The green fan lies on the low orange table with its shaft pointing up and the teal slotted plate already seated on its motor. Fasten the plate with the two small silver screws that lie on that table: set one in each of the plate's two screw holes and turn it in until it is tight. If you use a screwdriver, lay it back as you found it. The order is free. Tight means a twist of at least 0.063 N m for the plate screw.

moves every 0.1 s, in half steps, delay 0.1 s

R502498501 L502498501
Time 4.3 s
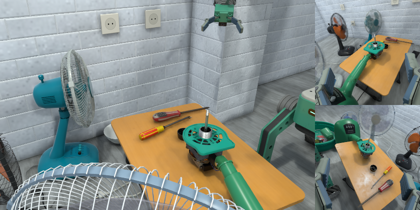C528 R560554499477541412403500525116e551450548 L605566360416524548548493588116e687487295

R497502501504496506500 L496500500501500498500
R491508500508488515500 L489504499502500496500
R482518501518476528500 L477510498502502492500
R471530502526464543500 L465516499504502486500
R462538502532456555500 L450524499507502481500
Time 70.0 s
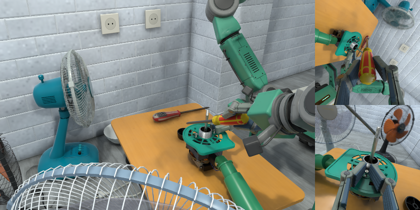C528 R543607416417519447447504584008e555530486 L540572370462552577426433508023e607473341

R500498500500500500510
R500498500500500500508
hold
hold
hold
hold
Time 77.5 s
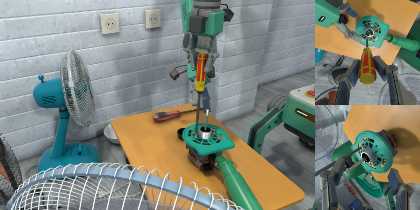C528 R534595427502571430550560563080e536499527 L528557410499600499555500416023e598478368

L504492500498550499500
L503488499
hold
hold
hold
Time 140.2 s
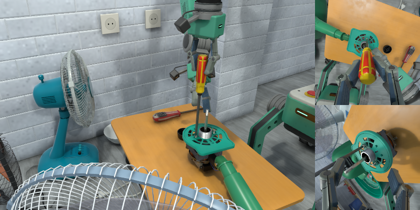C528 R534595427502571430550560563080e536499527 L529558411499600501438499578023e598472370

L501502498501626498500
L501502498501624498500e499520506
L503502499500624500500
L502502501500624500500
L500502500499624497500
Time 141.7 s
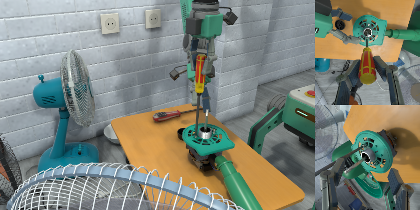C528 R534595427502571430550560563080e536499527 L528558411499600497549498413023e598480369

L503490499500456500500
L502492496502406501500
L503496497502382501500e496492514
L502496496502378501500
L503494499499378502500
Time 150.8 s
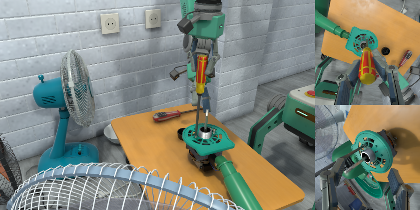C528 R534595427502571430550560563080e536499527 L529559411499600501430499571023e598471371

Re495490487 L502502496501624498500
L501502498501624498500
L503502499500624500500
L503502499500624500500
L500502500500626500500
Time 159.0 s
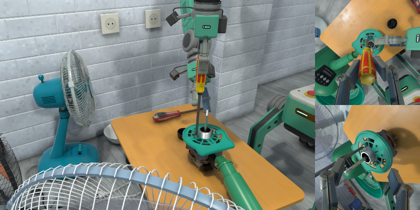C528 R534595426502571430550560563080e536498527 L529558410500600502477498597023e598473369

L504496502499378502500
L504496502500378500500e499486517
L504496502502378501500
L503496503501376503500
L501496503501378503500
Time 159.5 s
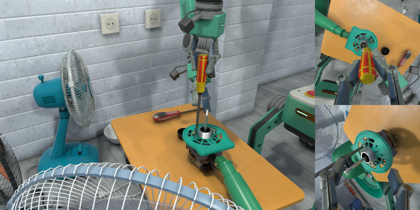C528 R534595426502571430550560563080e536498527 L529558411497600500405497532023e598468372

L499496502502378501500
L500496500502378501500
L500496500500384500500
L502496501500426500500
L502496501500472500500
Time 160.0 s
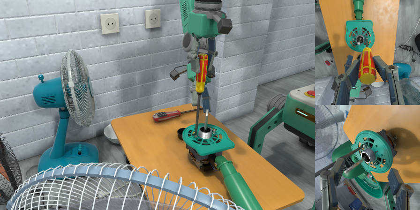C528 R534595427502571430550560563080e536498526 L528558412498600498420497439023e597465376

hold
hold
L503498497
hold
L503502499
L503504499500508500500
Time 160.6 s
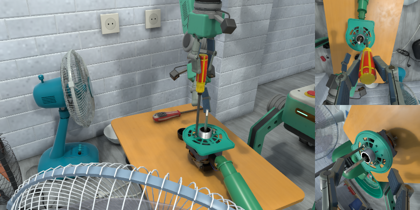C528 R534595426502571430550560563080e536498526 L528558411498600498422497438023e597466376

L503502499500550500500e499510502
L505502498500594500500
L505502498500618500500
L505504498500622500500
L503506497500624500500
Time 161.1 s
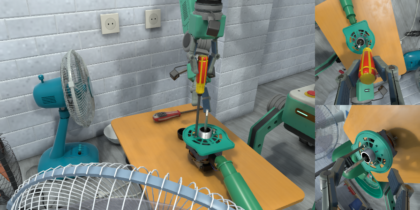C528 R534595426502571430550560563080e536498526 L529559411497600500400497501023e597468373

L503506497500624500500
L503506499500624500500
L503506499500624500500
L501506498500624500500
L501506498501624498500
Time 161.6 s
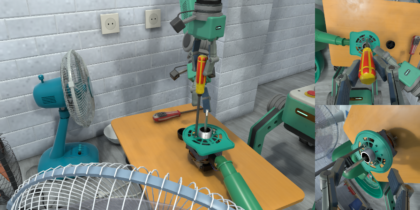C528 R534595427502571430550560563080e536498526 L529559410499600501457499590023e598473370

L501506498501624498500
L503506499500624500500
L503506499500624500500
L502506501500624500500
L500506500499624497500
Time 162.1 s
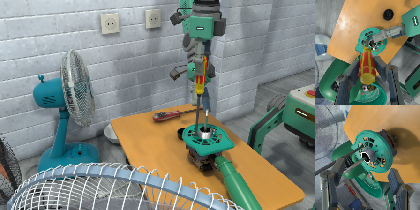C528 R534595427502571430550560563080e536498526 L528559410501600500563499578023e598477370

L500506500499624497500
L502506501500624500500
L504506502500624500500e499510508
L501506503498624499500
L503506503498624499500
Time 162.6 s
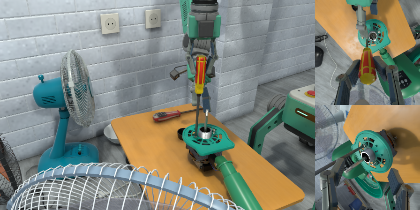C528 R534595427502571430550560563080e536498526 L528559410501600498597498478023e598479371

L503506503498624499500
L504506502500616500500
L504506502500574500500
L504504502
L504498502500506500500
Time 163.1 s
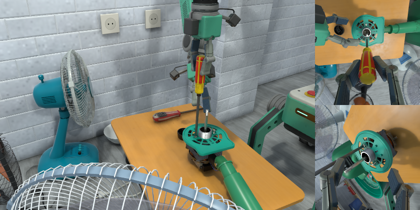C528 R534595427502571430550560563080e536498526 L528559411500600497545497411023e598480370

L504490500
L503488499
hold
hold
hold
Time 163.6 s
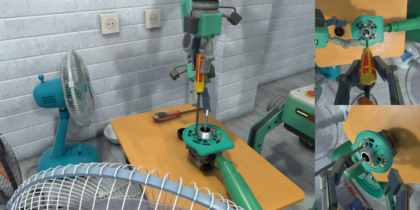C528 R534595426502571430550560563080e536498526 L528558411500600497544497410023e598479370

L503496499500450500500
L503496497502400501500
L503496497501380503500
L503496497501378503500
L503496499502378501500
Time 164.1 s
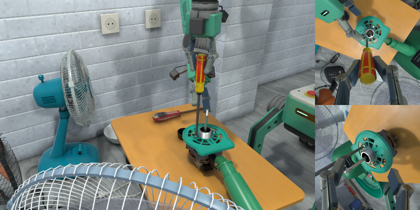C528 R534595426502571430550560563080e536498526 L528558411501600498595498468023e598479370

L503496497502378501500e496494509
L503496497500378500500
L504494500499378502500
L504494500501378503500
L505496498501378503500
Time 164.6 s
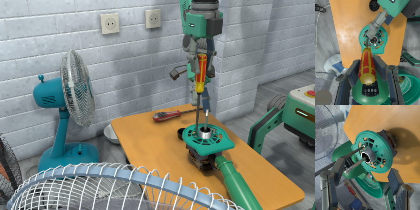C528 R534595427502571430550560563080e536498527 L528558410501600500570499571023e598476370

L504498500502376501500
L504496502502376501500
L504496500502378501500
L504496500501378503500
L504496502500378500500
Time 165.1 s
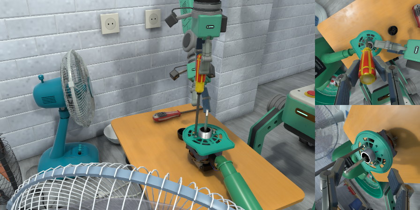C528 R534595426502571430550560563080e536498527 L529558410499600502466498594023e598472369

L503496503500376500500e498488519
L502496501500376500500
L502496501501378503500
L502496501501378503500
L501496503502378501500
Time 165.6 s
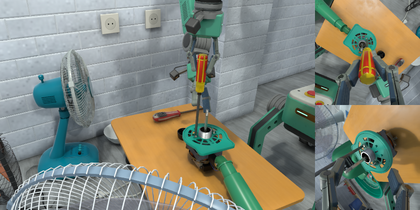C528 R534595426502571430550560563080e536498527 L529558411497600500401497510023e598468373

L501496503500378500500e501490529
L500496500499386502500
L503496499499426502500
hold
L503496499
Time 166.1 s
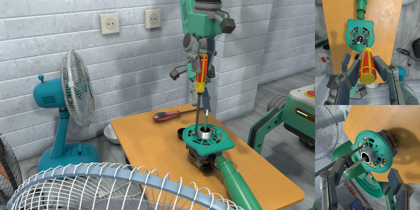C528 R534595427502571430550560563080e536498527 L528558411497600498422497438023e597465377

L502496501502500501500
hold
hold
L503502499500500500500
L503506497500508500500
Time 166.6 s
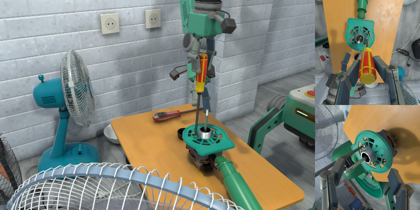C528 R534595426502571430550560563080e536498527 L528558411497600499422497438023e597465377

L503504497500550500500
L503500497501594498500
L503502499501618498500
L504504500500624500500
L505504498500624500500
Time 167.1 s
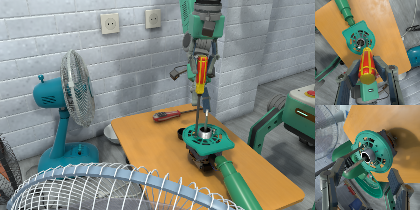C528 R534595426502571430550560563080e536498526 L528559411498600500401498512023e597469373

L503506497500624500500
L503506497501624498500
L503506497500624500500e498522499
L503506497500624500500
L503506499500626500500
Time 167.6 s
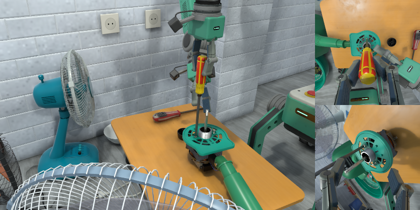C528 R534595427502572430550560563080e536499527 L529559410499600501467499594023e598473371

L503506499498626499500
L503506499500624500500
L501506498501624498500
L501506498501624498500
L502506501498626499500
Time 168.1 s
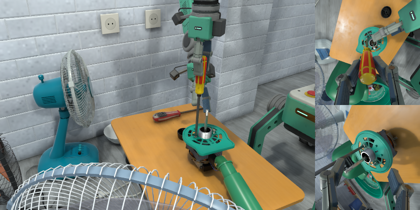C528 R534595427502571430550560563080e536499527 L528559410501600500571499571023e598477370

L502506501500624500500
L500506500500624500500e498514510
L500506500500624500500
L502506501498626499500
L504506502498626499500
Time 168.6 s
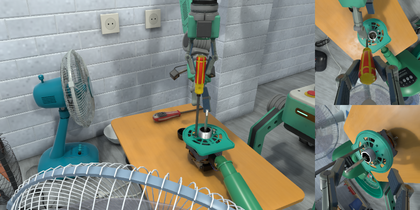C528 R534595427502571430550560563080e536498526 L528559411501600498590498457023e598479371

L504506502500624500500
L504506502500616500500
L502506501500576500500
L502504501500530500500
L503496499
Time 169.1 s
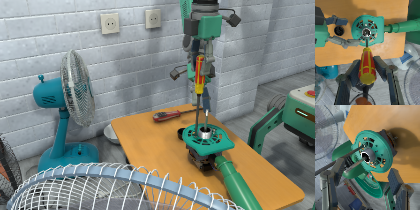C528 R534595427502571430550560563080e536498526 L528559411500600497544497410023e598480370

L504490500
L504488500
hold
hold
hold
L501496498500450500500
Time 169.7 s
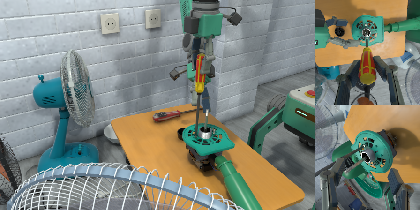C528 R534595426502571430550560563080e536498527 L528558411500600497544498410023e598479369

L502496496502400501500
L503496497501380503500
L503496497501378503500
L503496499502378501500
L503496497502378501500e495494511
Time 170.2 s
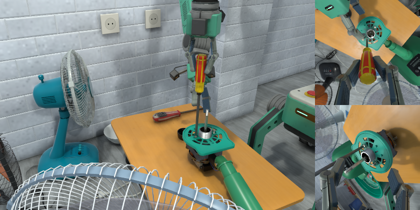C528 R534595426502571430550560563080e536498527 L528558410501600498598499479023e598478370

L505496498500378500500
L504494500500378500500
L504496500501378503500
L504496500501378503500
L504496500502378501500
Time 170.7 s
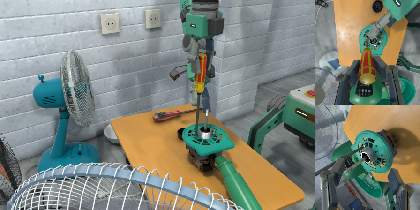C528 R534595427502571430550560563080e536498527 L528558410501600500562500579023e598475370

L504496502502376501500
L504496500499376502500
L504496502499378502500
L504496502502378501500e499486513
L503496503502376501500
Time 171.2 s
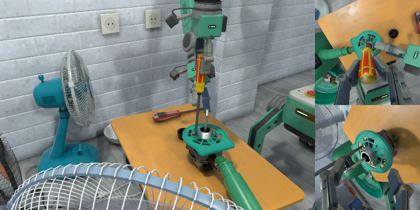C528 R534595427502571430550560563080e536498527 L529558411499600501456499590023e598471370

L502494501502378501500
L502496501501378503500
L500496500499378502500
L501496503500378500500
L502496501502378501500
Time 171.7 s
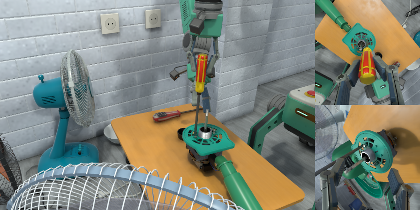C528 R534595426502571430550560563080e536498527 L528558411498600500400498500023e597467374

L501496498501384503500
L500498500500426500500
L502498501500472500500
hold
hold
